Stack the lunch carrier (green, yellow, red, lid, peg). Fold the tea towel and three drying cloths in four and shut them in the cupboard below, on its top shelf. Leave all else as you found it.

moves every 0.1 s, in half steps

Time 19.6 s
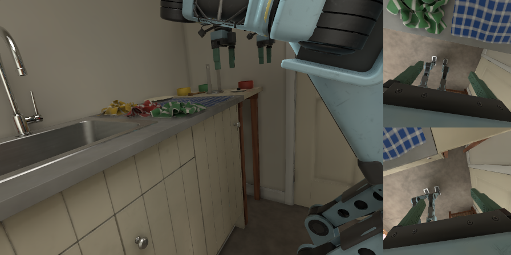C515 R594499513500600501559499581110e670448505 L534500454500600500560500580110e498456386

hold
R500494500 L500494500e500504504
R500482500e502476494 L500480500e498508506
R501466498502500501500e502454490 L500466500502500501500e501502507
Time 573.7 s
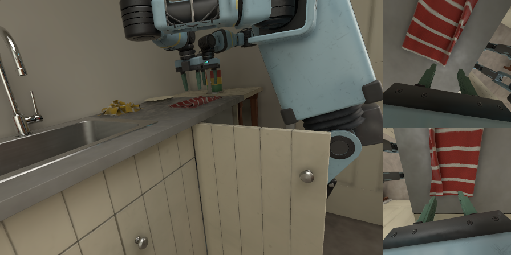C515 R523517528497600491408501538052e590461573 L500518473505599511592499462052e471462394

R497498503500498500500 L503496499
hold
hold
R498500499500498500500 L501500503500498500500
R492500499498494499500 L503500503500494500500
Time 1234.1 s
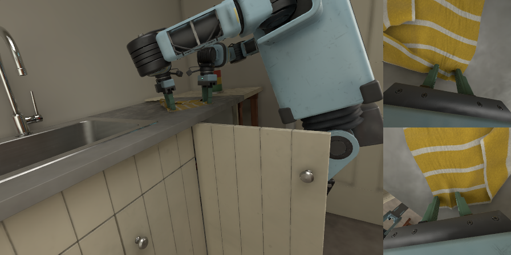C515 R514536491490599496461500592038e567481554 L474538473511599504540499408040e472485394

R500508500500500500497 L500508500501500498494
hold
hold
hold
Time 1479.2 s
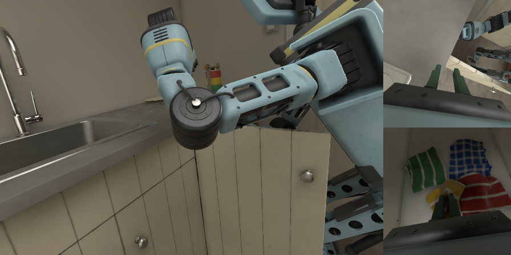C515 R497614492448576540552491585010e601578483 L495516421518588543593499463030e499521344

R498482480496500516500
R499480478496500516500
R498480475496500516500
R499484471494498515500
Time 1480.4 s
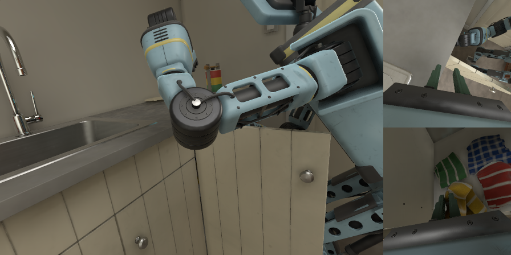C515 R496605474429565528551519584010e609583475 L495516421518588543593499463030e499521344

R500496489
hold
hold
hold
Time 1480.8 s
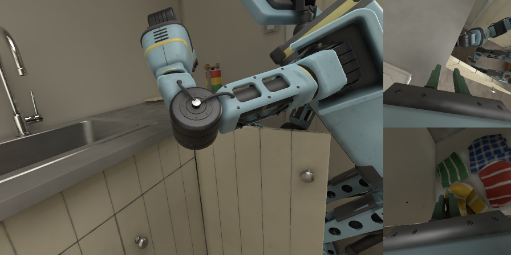C515 R496604473428564528550520584011e610583475 L495516421518588543593499463030e499521344

hold
hold
hold
hold
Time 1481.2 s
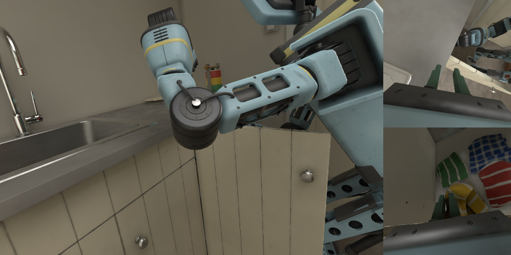C515 R496604473428564528550520584011e610583475 L495516421518588543593499463030e499521344

hold
hold
hold
R502498496
R507498494501500498500
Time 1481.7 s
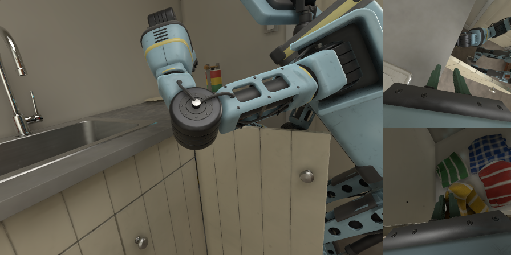C515 R497604473429564528550520584010e610583475 L495516421518588543593499463030e499521344

R515496489504500495500
R522494485509498495500
R526492481509498493500
R531492478510498491500
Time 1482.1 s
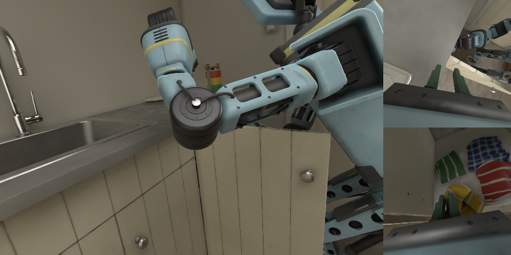C515 R501603470431566530550514585010e612584473 L495516421518588543593499463030e499521344

R532490477510498491500
R531490478510498491500e509504495
R531490478510498491500
R535492480509498493500
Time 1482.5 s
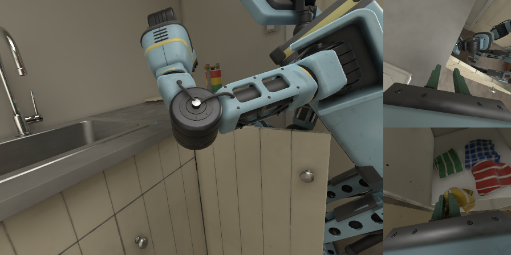C515 R509601465435568535549502587010e614585471 L495516421518588543593499463030e499521344

R537492479505496493500
R541492481502496494500
R542490483500496496500
R542490483498496495500
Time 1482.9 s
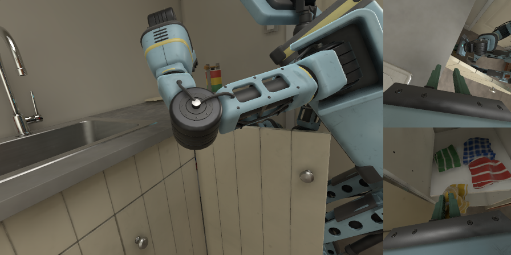C515 R518599461436570533546499589010e620587469 L495516421518588543593499463030e499521344

R542492483498496495500
R544492484497496497500e527508503
R546492485497496497500
R545490487497496497500
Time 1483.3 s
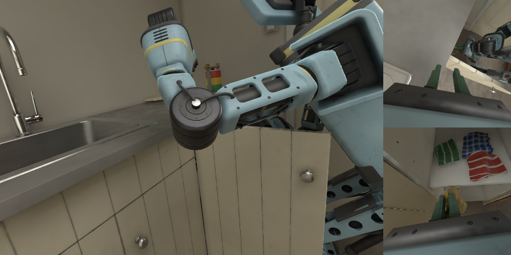C515 R528597457438572530543500590010e626588469 L495516421518588543593499463030e499521344

R546490494499496497500
R548490499499498497500
R550490504500498496500
R549488508
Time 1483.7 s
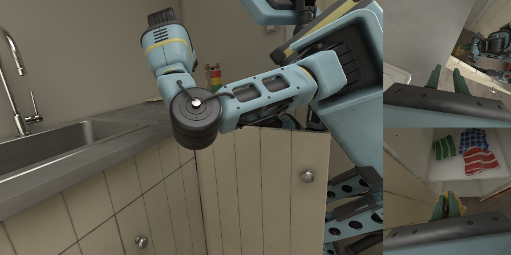C515 R539594457439574528541499591010e633590470 L495516421518588543593499463030e499521344

R544490508499500497500
R539490506499500497500
R526494505499500497500e515500511
R514496504
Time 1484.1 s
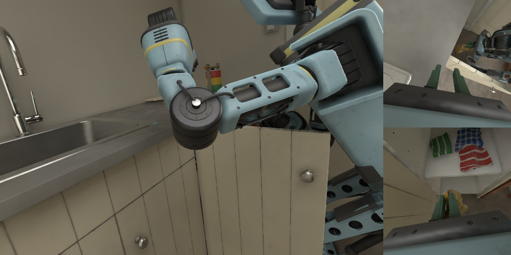C515 R546593458440575527541500591010e639590471 L495516421518588543593499463030e499521344

R506498502
hold
hold
hold
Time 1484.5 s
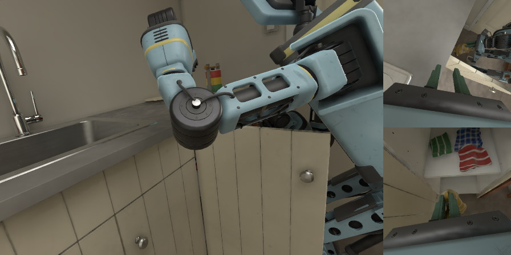C515 R546593459440575527541500591010e640590472 L495516421518588543593499463030e499521344

hold
hold
hold
hold
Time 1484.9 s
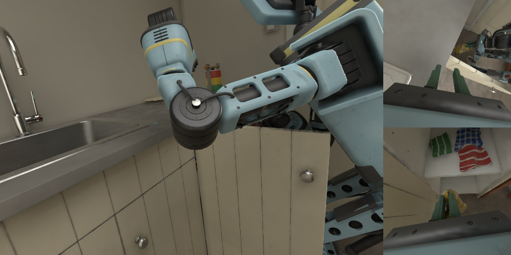C515 R546593459440575527541500591010e640590472 L495516421518588543593499463030e499521344

hold
hold
hold
R500498500 L500496500
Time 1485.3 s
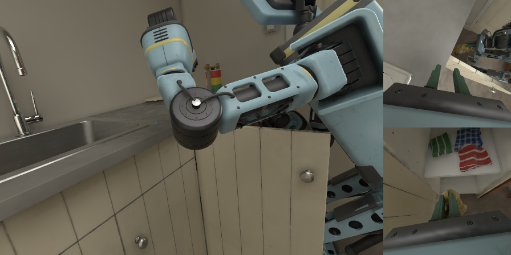C515 R546593459440575527541500591010e640590472 L495516421518588543593499463030e499521344

R500488500e500490500 L500488500e501492503
R500474500e499478502 L500476500e503480503
R498464499e499466502 L501464498e503468503
R498456499e497460501 L501454498e502460505
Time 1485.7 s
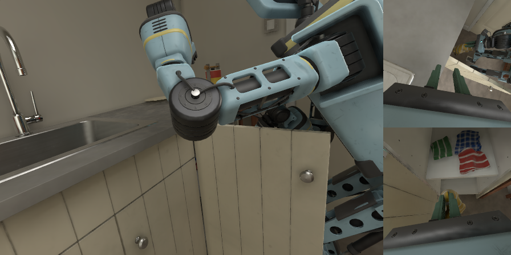C515 R546586459440575527541500591010e639586472 L495509421518588543593499463030e499517345

R499446502502500501500e494458499 L500444500501500503500e501454507
R499446502e496460498 L502448501e501454507
R500454500e497460501 L502454501500500500500e503458503
R500460500e499460502 L500458500e504458502
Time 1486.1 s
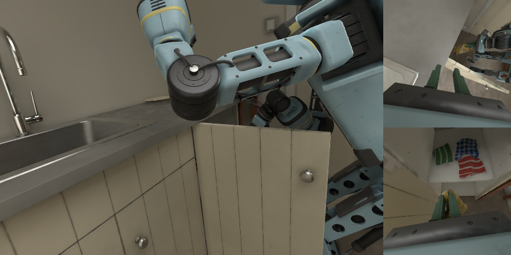C515 R546575459439574528541499591010e638577472 L495498421517588544593500463030e499507347

R500460500e501460503 L500458500e504458500
R499456502499500502500e498458504 L500458500e504458500
R499456502e498458504 L500458500e506458501
R500458500e499458502 L500458500e506458501
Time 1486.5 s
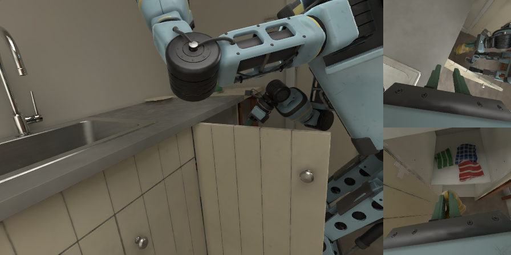C515 R546565459439574528541500591010e638568473 L495488421517588544593500463030e500498347

R500460500e499456502 L500458500e507458499
R500462500e501456503 L500460500e507460499
R500460500e503454503 L500460500e510458498
R500460500e503452503 L500462500e510458496
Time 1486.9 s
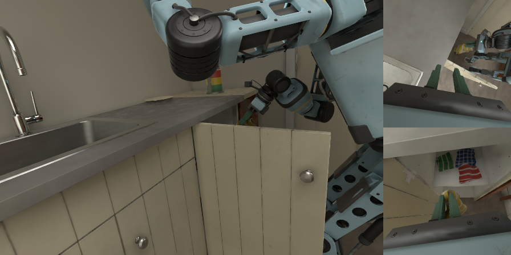C515 R546556459439574528541500591010e638558473 L495479421517588544593500463030e502488347

R500460500e505452504 L500460500e512456497
R503468499e507452505 L500468500e514460497
R503480497499500497500e512452507 L497480501e518466494
Re509470504
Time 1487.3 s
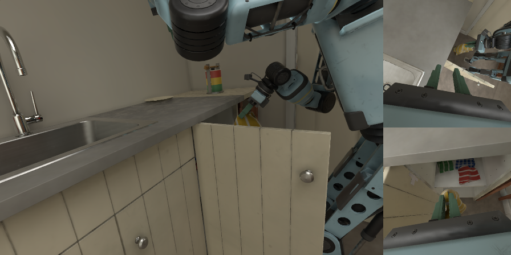C515 R546550459439574528541500591010e639547474 L495473421517588544593500463030e505479346

R503502499 L497504501499500497500
hold
hold
hold
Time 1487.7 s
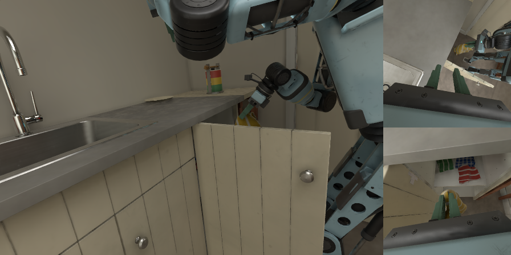C515 R546551459440575527541500591010e640546474 L495474421519588543593499463030e505479346

hold
hold
R498498499
R496498498500498500500
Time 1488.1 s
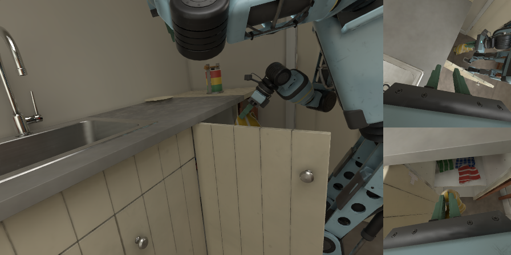C515 R546551459440575527541500591010e640546474 L495474421518588543593499463030e505479346

R494494498498496499500
R491492496499494497500e484496513
R487488495499490497500e476494520
R483486493499486497500e473494523
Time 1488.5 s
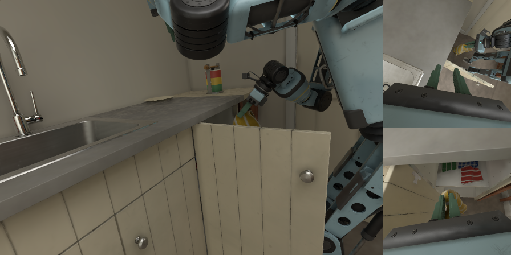C515 R544549457439576523535500594010e637545477 L495474421518588543593499463030e506479346

R482484490499484497500e468492523
R481480490500482496500e462488527
R479478489498480495500e458482532
R479476489498478495500e456480538
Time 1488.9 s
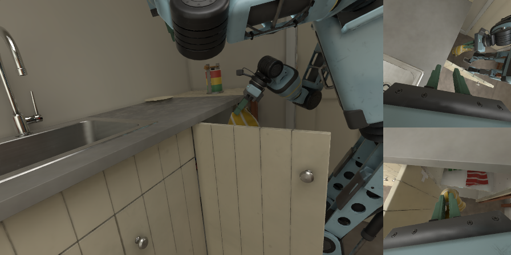C515 R539545455439578514521500598010e629543483 L495474421518588543593499463030e505479346

R479472487498476495500e452476541
R482472486499474493500e450472542
R484468487499472493500e448464545
R486468487499470491500e450460550
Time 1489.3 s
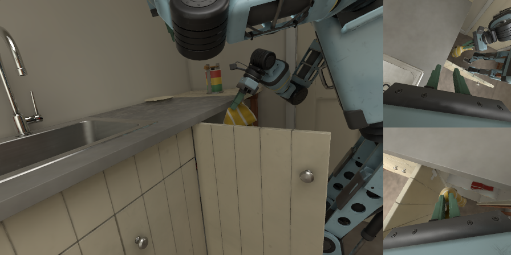C515 R536538452442581501501500600010e618537492 L495474421518588543593499463030e505479346

R488466488499468491500e449454552
R492466488499468491500e451448553
R497464492499468491500e454442557
R501462494502466490500e458434558
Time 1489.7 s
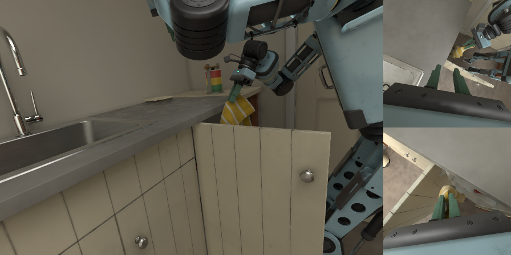C515 R534530450449585488477500597010e608526504 L495474421518588543593499463030e505479346

R506462496502466490500e460428559
R511460500502466490500e466422559
R517460505503466488500e470418559
R522454509505466489500e476410557
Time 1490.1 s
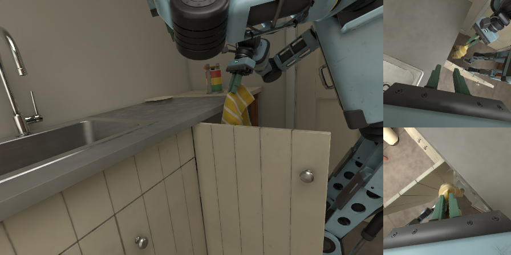C515 R537522450460589479453500588010e600509517 L495474421518588543593499463030e505479346

R529456514505468489500e484410554
R532454518507470490500e491406551
R537452520507472488500e496406544
R538450523507476490500e502406540
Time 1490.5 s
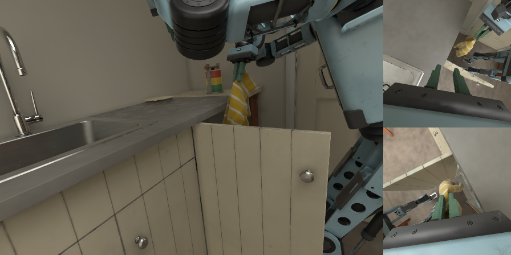C515 R544511454472593476434500575010e598489528 L495474421518588543593499463030e505479346

R541452522507480490500e508410536
R541452522508482492500e513412531
R542450520508484492500e517414527
R542454520506488492500e519422521
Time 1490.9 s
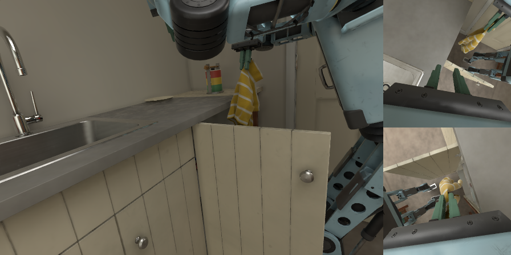C515 R553501458480596478425500566003e600469535 L495474421518588543593499463030e505479346

R540456517505490493500e522426516
R538460514507492494500e521434513
R537462511507494494500e520438509
R533466510504496495500e521446507
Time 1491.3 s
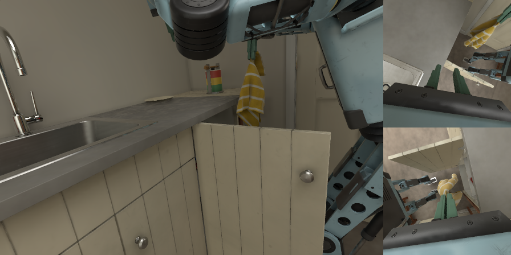C515 R561493461485597481422500562003e605455538 L495474421518588543593499463030e505479346

R529468508503496497500e522450505
R525474507503496497500e517458501
R522476505503498497500e515464500
R518482503e510472496
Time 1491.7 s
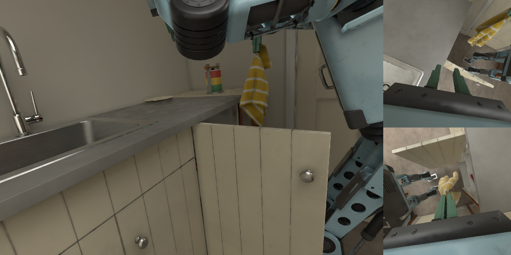C515 R567486463487598484420500560003e609445539 L495474421518588543593499463030e505479346

R514486502502500496500e509478499
R510490502e507484499
R506492502
R502496501502498501500
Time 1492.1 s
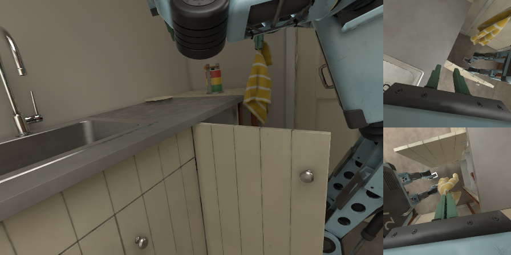C515 R569484463489598484420500560003e611441539 L495474421518588543593499463030e506478346

hold
R501500498500500500500 L500500500
hold
R500500500
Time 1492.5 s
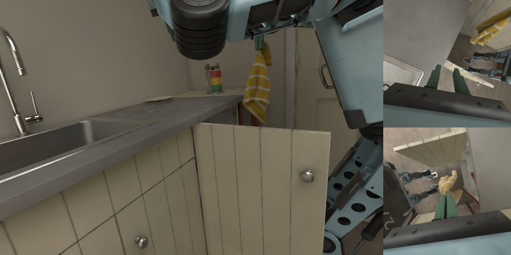C515 R569485463489598485420500560003e611441539 L495474421518588543593499463030e506479346

hold
L501502503499502502500
L505504509498504504500
L509506515497506503500e497488503
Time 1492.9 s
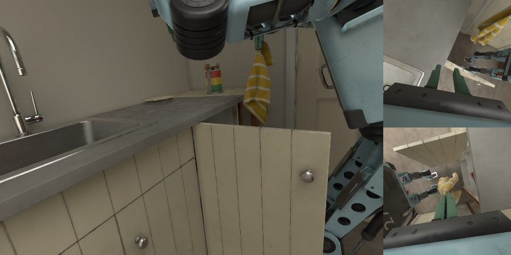C515 R569485463489598485420500560003e611441539 L495475422518589542592500461030e505479347

L512510518494508504500e496480498
L513514521493510506500e496476500
L516520524492512508500e496474505
L516526524492514509500e497472501
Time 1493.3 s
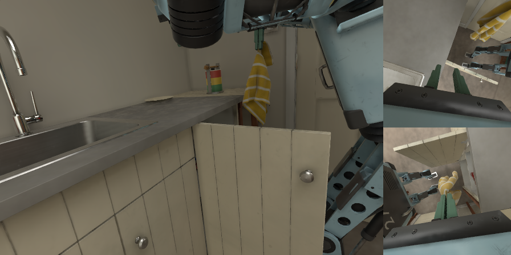C515 R569485463489598485420500560003e611442539 L498478427517592536589502454030e504474347

L515528522490514509500e496468498
L514532517491514507500e496468498
L512536514489514506500e498468499
L509534508489512506500e501466498
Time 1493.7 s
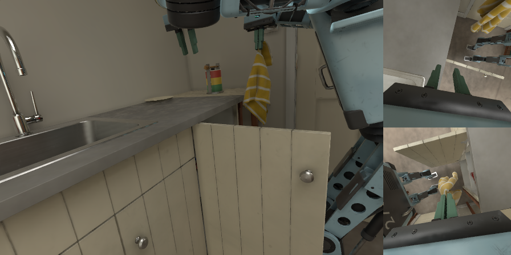C515 R569484463489598485420500560003e611442539 L501486431515595526583502444030e504467347

L509536504491510505500e502470496
L506536501492508503500e501474494
L502532496492508503500e501476494
L501526494492506503500e502480496
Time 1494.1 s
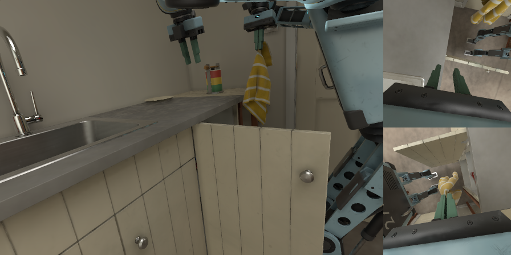C515 R569485463489598485420500560003e611442539 L502493431514597519579501438030e504461346

L502518496495504502500e502486496
L502514496e501490498
L499508497497500501500e501494498
hold
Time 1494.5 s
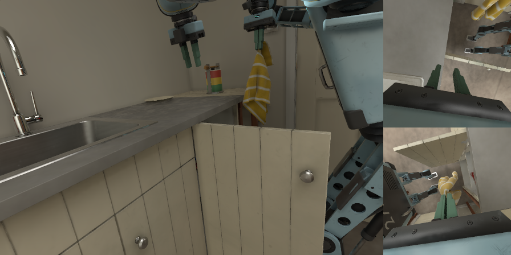C515 R569484463489598485420500560003e611442539 L503495430513598516578500438030e504458346

L500500500
hold
hold
hold
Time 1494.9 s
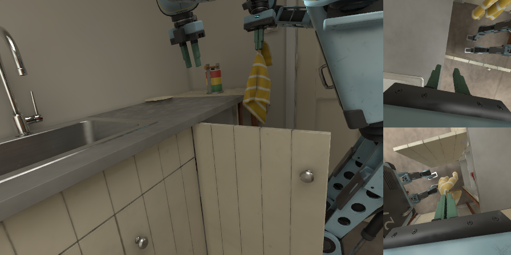C515 R569485463489598485420500560003e611441539 L503496430513598516578500438030e504458346

hold
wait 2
R499496497
R495490496
R489478489
